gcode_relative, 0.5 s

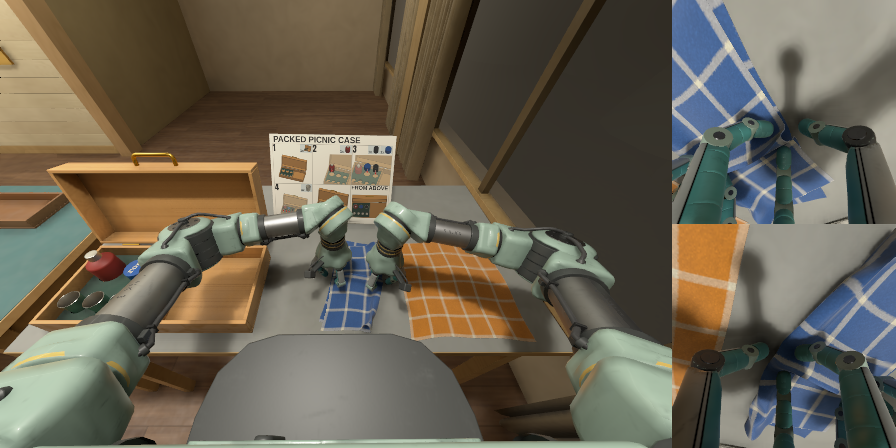R 439 -126 813, 1 2 -100, 17 99 3, 33, tips 0 -28 144, 20 11 143, -20 11 144. L 457 0 813, 0 -3 -100, 16 99 -3, 31, tips 0 27 144, 19 -11 143, -19 -11 143. Base. Head 0 46. Camera 105 -1 1391, 70 0 -72, -1 -100 0

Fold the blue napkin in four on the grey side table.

T1 G91 G1 X0.4 Y2.7 Z-1.1 A0.0 B0.0 C0.0 S22.2
T1 M100 (thumb) 0.0 2.6 0.9
T1 M100 (index) -0.6 -1.1 1.2
T1 M100 (middle) 0.5 -1.0 1.1
T2 G91 G1 X-0.6 Y-1.9 Z0.0 A0.0 B0.0 C0.0 S23.0
T2 M100 (thumb) 0.0 -0.6 0.9
T2 M100 (index) -0.8 -0.7 1.4
T2 M100 (middle) -0.1 -0.6 1.4
